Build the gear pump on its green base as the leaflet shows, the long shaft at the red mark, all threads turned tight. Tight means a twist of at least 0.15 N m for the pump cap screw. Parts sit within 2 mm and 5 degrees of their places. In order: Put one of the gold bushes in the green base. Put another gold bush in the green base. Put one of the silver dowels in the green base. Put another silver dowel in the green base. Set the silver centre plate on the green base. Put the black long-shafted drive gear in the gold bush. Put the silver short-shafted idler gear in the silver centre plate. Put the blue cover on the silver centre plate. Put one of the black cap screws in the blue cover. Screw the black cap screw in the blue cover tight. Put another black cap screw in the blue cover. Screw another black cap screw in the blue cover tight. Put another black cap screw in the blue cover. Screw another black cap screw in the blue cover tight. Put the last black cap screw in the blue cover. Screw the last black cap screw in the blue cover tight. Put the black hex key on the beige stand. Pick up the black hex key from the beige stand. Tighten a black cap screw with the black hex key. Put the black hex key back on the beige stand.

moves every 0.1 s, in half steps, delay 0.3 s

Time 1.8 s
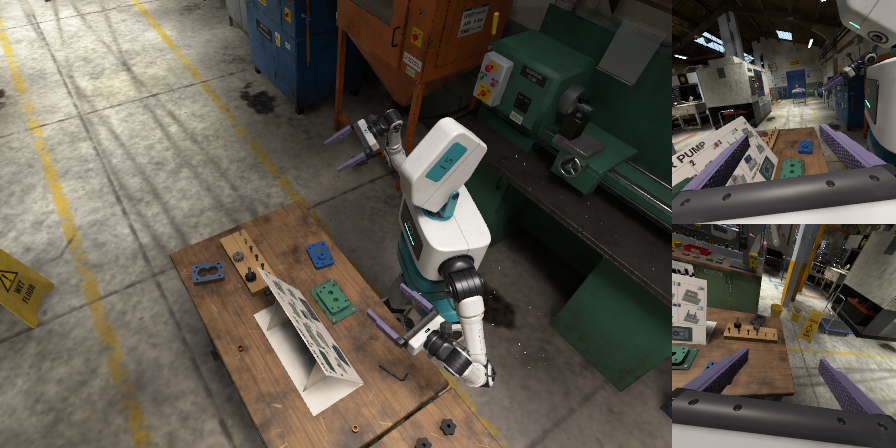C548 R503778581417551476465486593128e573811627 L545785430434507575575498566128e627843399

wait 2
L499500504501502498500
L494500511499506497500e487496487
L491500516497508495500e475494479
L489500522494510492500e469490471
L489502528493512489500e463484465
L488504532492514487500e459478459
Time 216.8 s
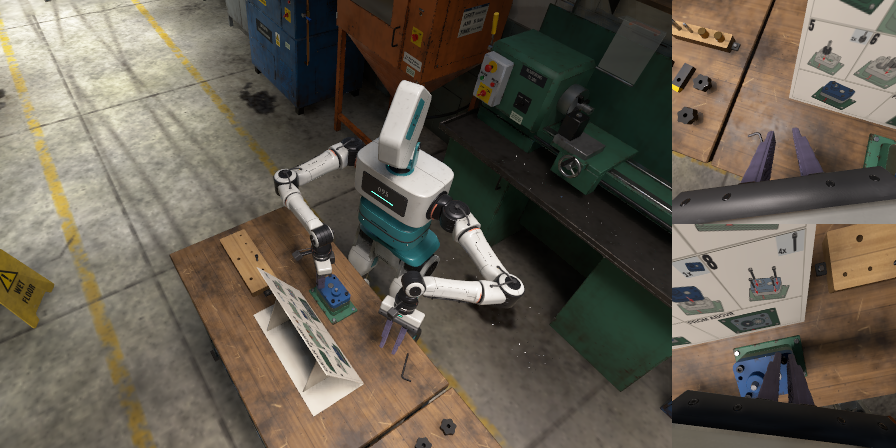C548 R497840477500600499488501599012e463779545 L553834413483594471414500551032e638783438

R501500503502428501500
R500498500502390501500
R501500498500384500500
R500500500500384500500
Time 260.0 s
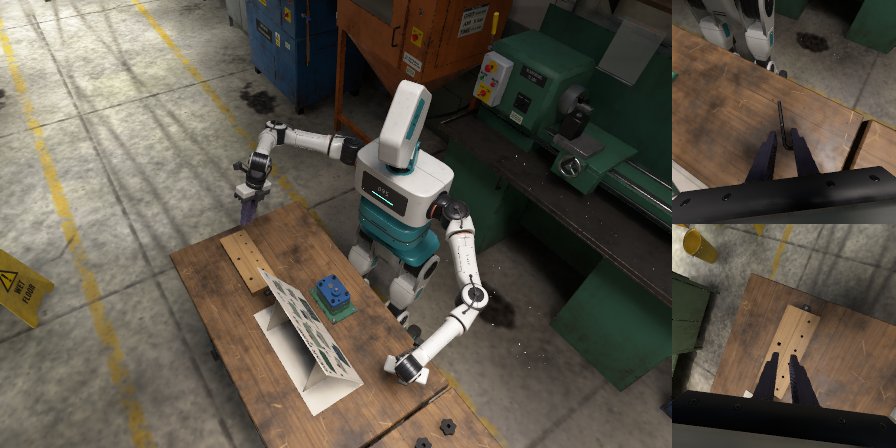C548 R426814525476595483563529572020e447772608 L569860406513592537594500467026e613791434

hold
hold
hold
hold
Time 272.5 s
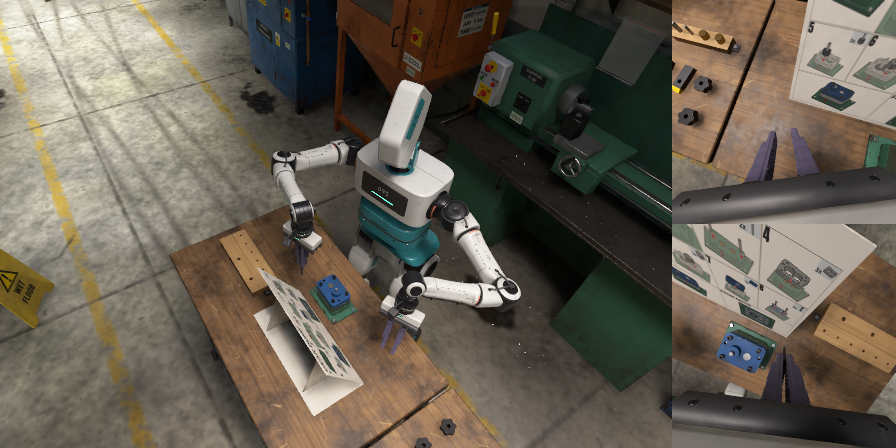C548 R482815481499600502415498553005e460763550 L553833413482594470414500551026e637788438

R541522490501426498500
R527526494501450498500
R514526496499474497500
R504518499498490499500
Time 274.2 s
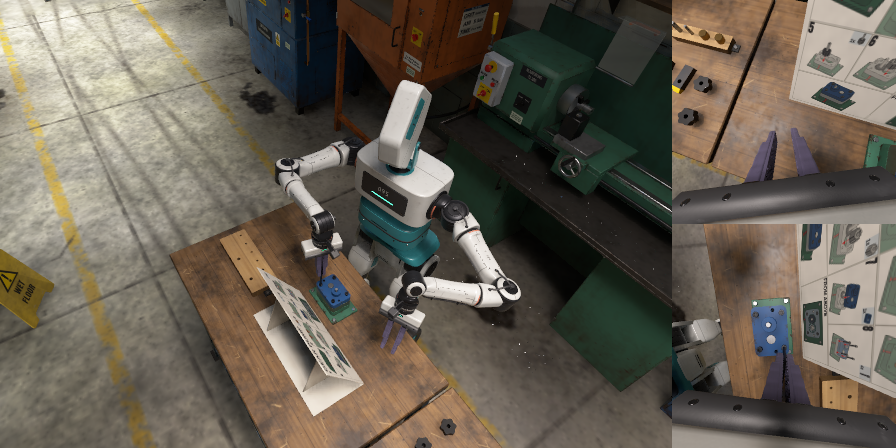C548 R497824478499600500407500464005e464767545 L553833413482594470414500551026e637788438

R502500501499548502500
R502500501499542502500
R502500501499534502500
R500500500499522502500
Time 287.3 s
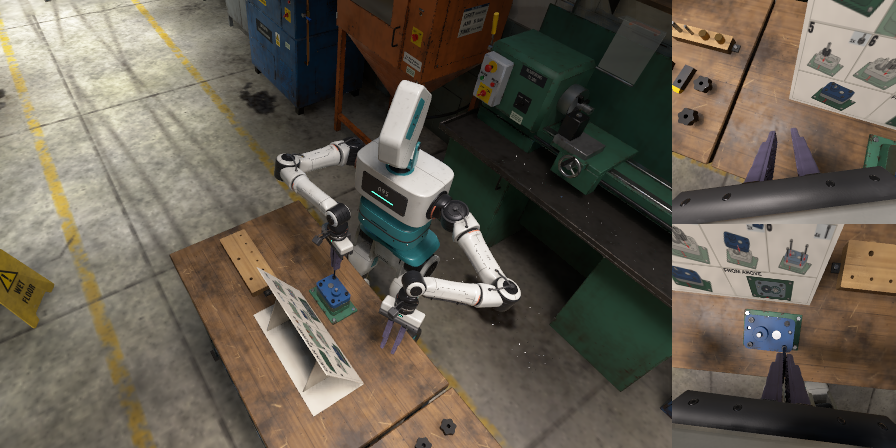C548 R510824486501600499448501585006e464762546 L553833413482594470414500551026e637788438

R500500500500526500500
R499500502502516501500
hold
hold
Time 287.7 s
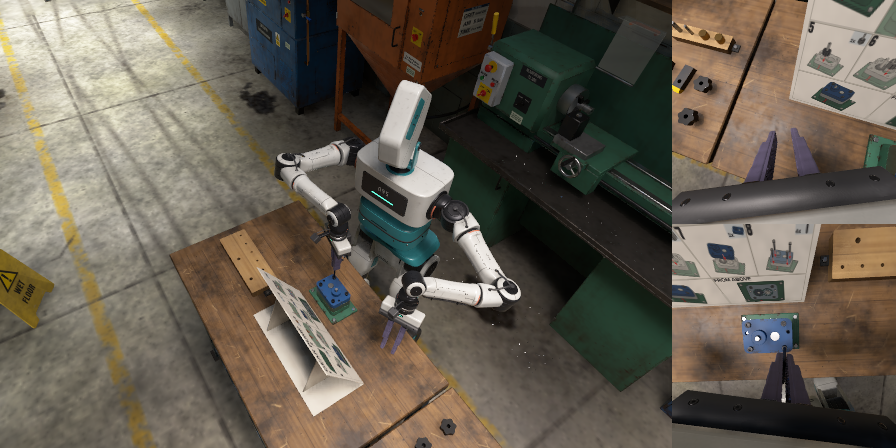C548 R510824485501600499463501593006e464762546 L553833413482594470414500551026e637788438

R499500502502490501500
R499500502502476501500
R499500502501474503500
R499496502500480500500
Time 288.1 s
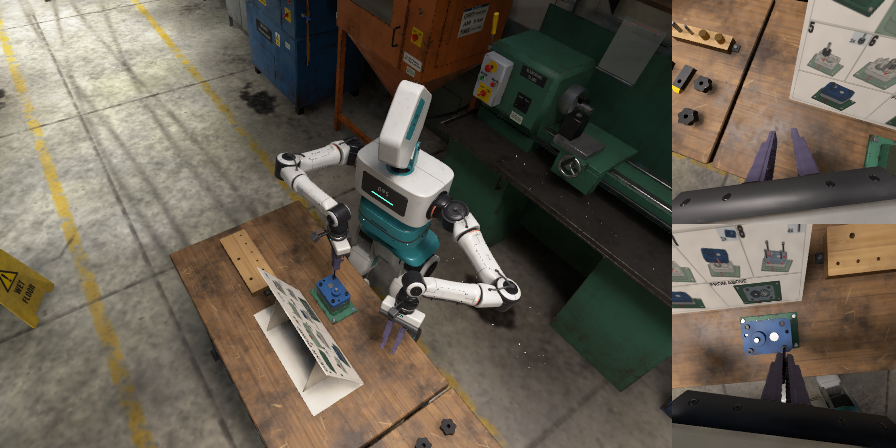C548 R510824485501600499465501594006e464762546 L553833413482594470414500551026e637788438

R487478502500498500500
R467462504500520500500
R434468504500550500500
R403486506500574500500
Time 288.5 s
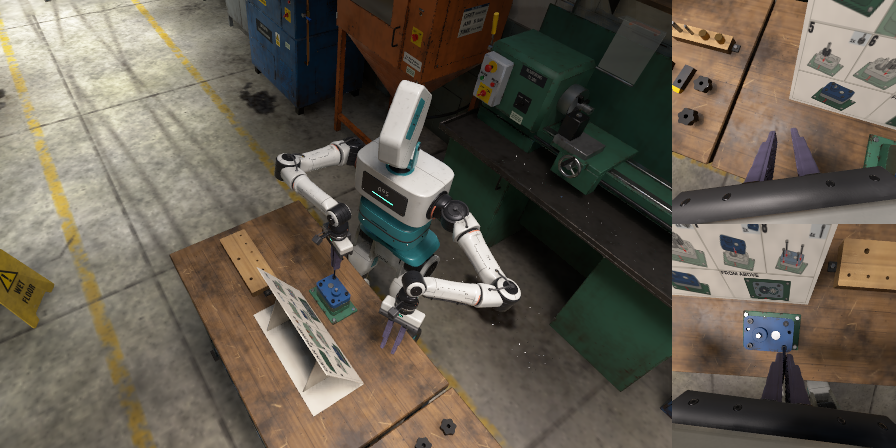C548 R510823486501600500451501587005e464762546 L553833413482594470414500551026e637788438

R388500508500584500500
R384508508500588500500
R384516508502590501500
R386520509501590503500
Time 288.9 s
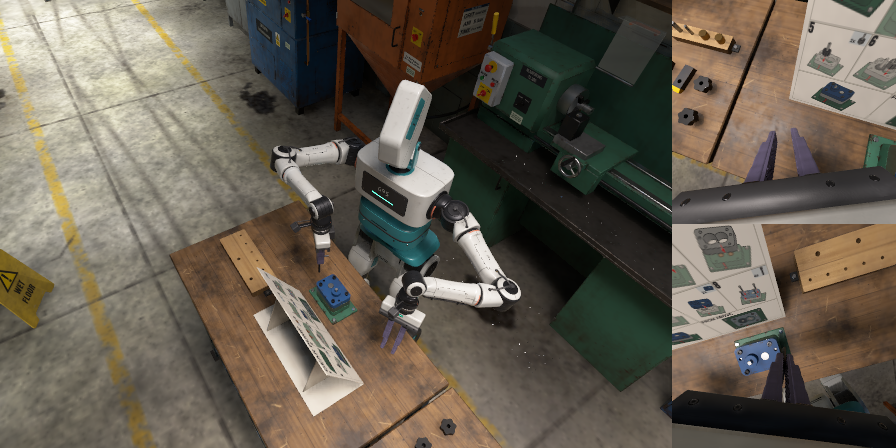C548 R493818487500600499493501600005e460759553 L553833413482594470414500551026e637788438

R390526508499584502500
R399532507499576502500
R425534505499558502500
R449532502499540502500
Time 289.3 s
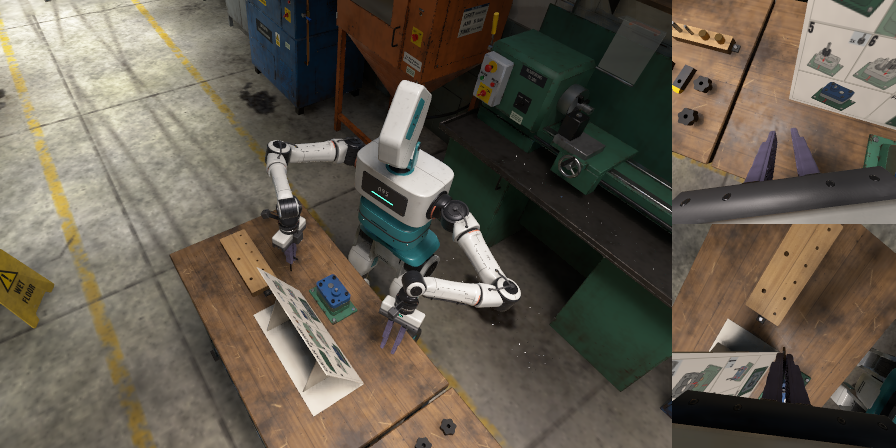C548 R467821489500600500558500581005e455761562 L553833413482594470414500551026e637788438

R465530503499528502500
R474532502500520500500e497508501
R483534501500512500500
R494530500
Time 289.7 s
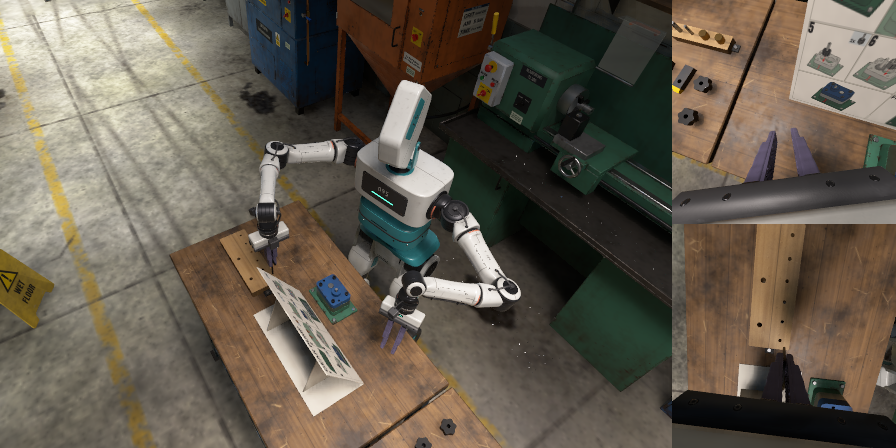C548 R452829490500600500586500551005e452765565 L553833413482594470414500551026e637788438

R498518499
hold
hold
hold
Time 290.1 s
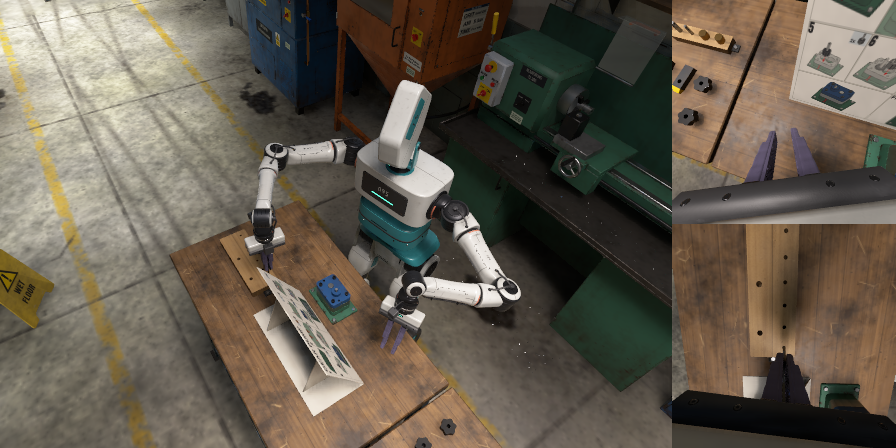C548 R448836490500600500590500544005e452767566 L553833413482594470414500551026e637788438

R502502501
R502506501500502500500
R500510500
R500510500500500500500
R500510500
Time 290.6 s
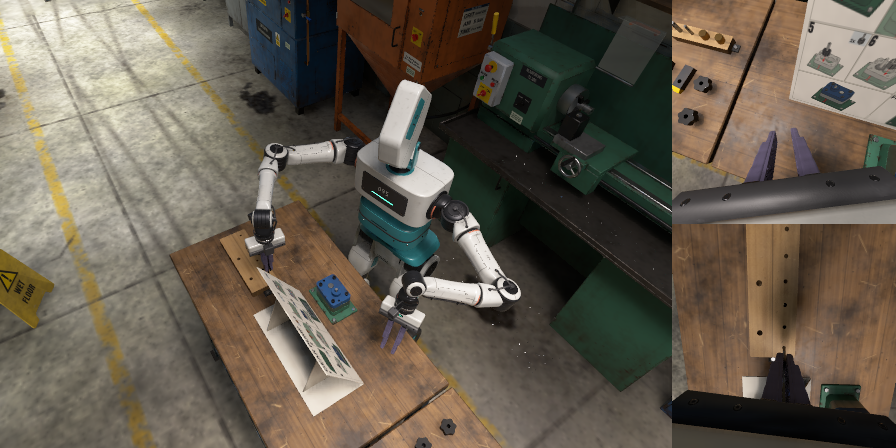C548 R449836490500600500590500544005e452768565 L553833413482594470414500551026e637788438

R500510500
R500512500
R500512500
R500510500
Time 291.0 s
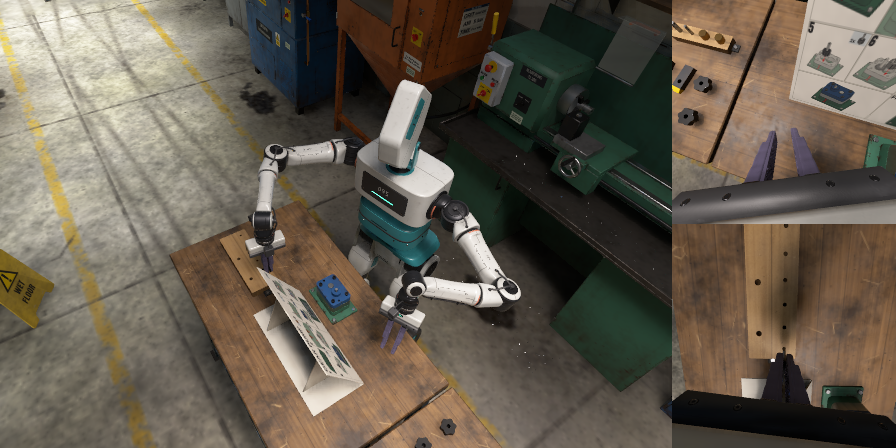C548 R449839490500600500590500544005e451769565 L553833413482594470414500551026e637788438

R500510500
R500510500
R500510500
R500506500
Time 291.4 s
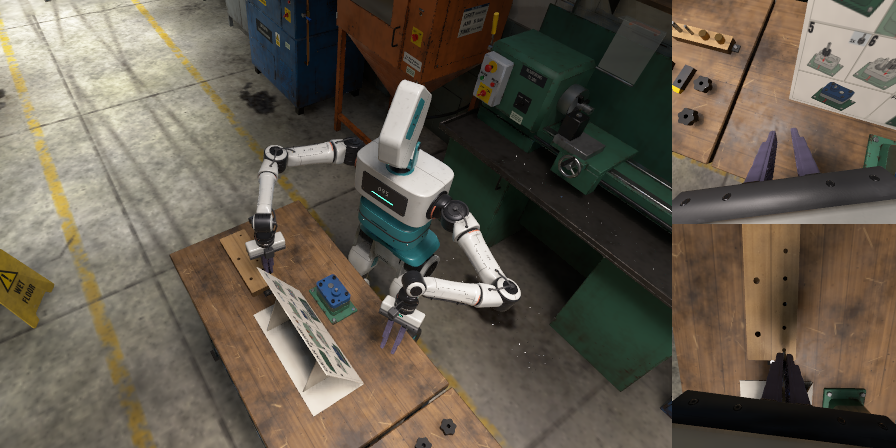C548 R449841490500600500590500544005e451770565 L553833413482594470414500551026e637788438

hold
R500500500
hold
hold
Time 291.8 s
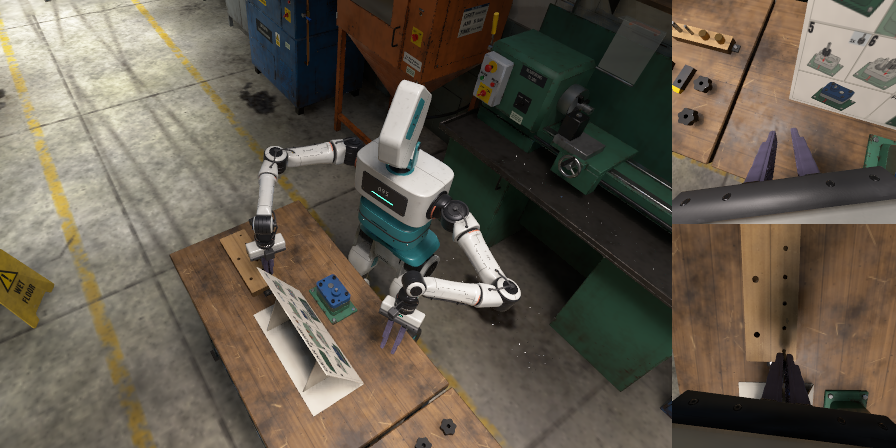C548 R449843490500600500590500544005e451771565 L553833413482594470414500551026e637788438

R500500500500500500525
hold
hold
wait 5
R500472500
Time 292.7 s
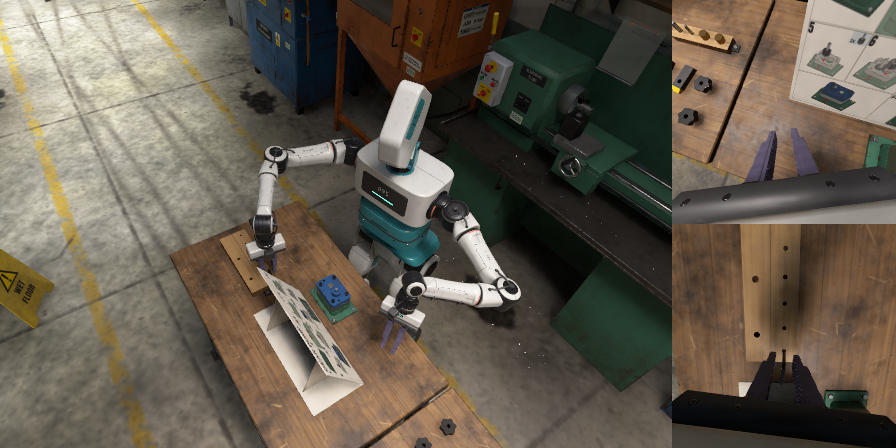C548 R449843490500600500590500544030e451771565 L553833413482594470414500551026e637788438

R500442500
R500414500
R502400501500500500530
R500396500
R500404500
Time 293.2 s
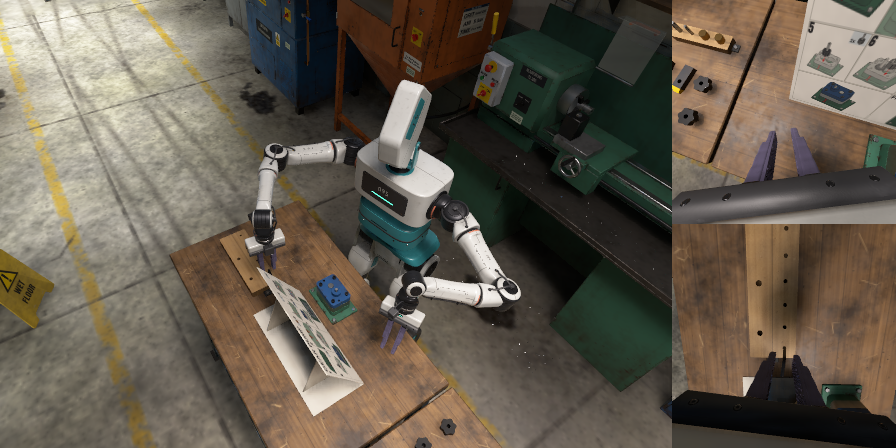C548 R448834490500600500590500544030e451768566 L553833413482594470414500551026e637788438

R500428500
R500454500
R500478500
R500494500
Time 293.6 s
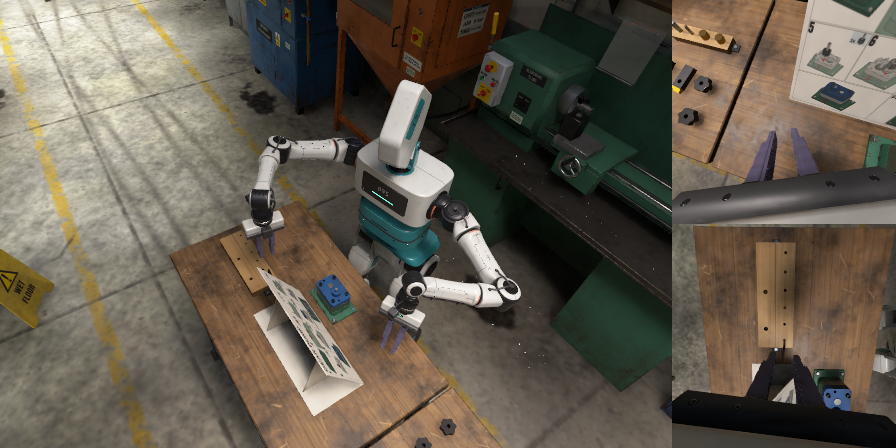C548 R449812490500600499590501544038e454758565 L553833413482594470414500551026e637788438

hold
hold
hold
hold
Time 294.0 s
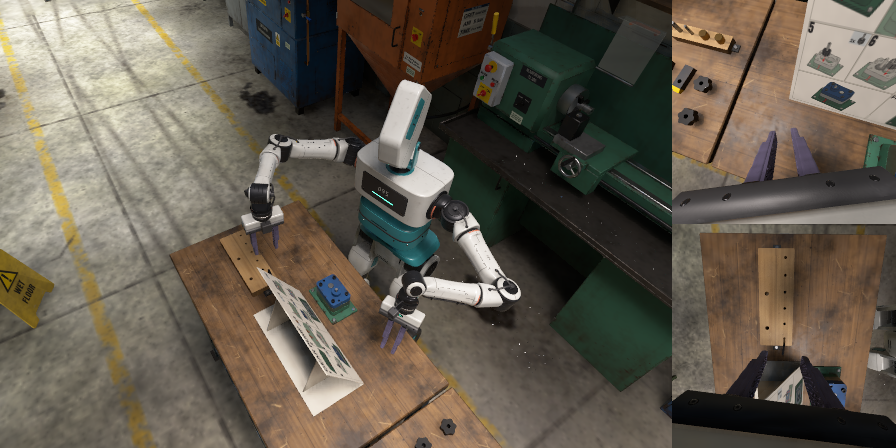C548 R449808490500600500590501544060e455756564 L553833413482594470414500551026e637788438

hold
hold
hold
hold
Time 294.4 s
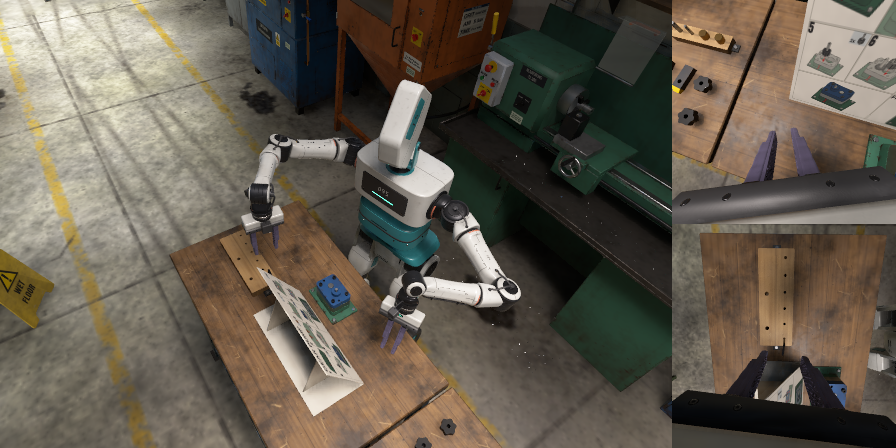C548 R449808490500600500590501544060e455756564 L553833413482594470414500551026e637788438

hold
hold
hold
hold
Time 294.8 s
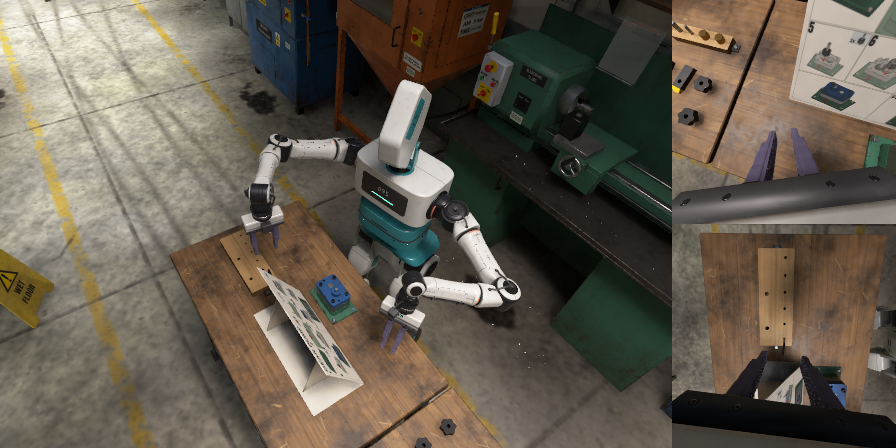C548 R449808490500600500590501544060e455756564 L553833413482594470414500551026e637788438

done
